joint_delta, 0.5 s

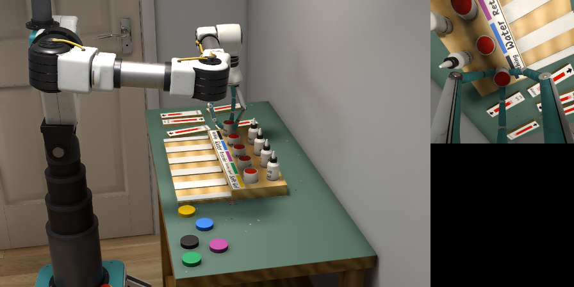R joints 87 8 -88 99 84 -92 -37, 518 129 68, 0 0 -100, -62 79 0, 33, tips 0 -23 198, 20 12 199, -19 11 199. Torso joints 324. Base. Camera 316 -1632 842, 8 90 -43, 100 -9 -1

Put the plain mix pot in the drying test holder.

R489499491497487509498485t500513496i483490494m517490494
